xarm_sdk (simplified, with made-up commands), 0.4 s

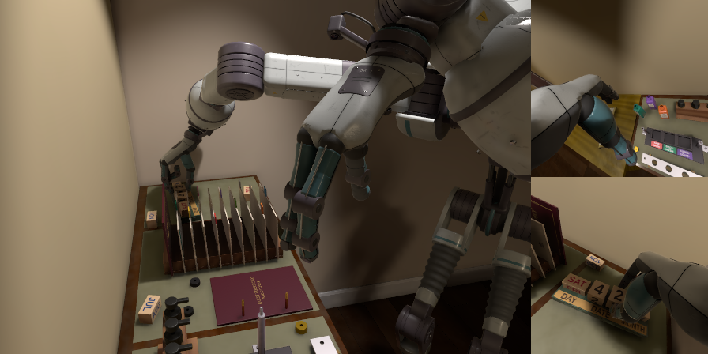R 385 -878 58, 13 21 -97, 86 -52 0, 20, tips 22 29 153, 23 84 154, 9 55 79. L 783 -78 432, 0 -1 -100, -100 0 0, 119, tips 21 14 152, 30 -130 154, 6 -130 154. Base. Camera 1128 101 650, -71 -57 -42, -63 78 0
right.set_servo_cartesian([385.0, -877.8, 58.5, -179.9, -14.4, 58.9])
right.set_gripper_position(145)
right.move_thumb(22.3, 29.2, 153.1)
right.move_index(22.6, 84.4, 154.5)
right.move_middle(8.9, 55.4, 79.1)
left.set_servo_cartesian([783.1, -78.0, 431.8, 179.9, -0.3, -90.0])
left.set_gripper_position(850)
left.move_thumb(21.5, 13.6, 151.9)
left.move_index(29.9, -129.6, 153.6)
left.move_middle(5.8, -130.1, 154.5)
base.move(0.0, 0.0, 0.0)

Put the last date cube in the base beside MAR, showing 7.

right.set_servo_cartesian([384.9, -877.6, 49.9, -180.0, -14.4, 58.9])
right.set_gripper_position(38)
right.move_thumb(23.2, 37.1, 151.8)
right.move_index(23.6, 76.7, 153.0)
right.move_middle(8.9, 55.4, 79.0)
left.set_servo_cartesian([783.0, -77.4, 432.1, 179.9, -0.3, -90.0])
base.move(0.0, -0.2, 0.0)
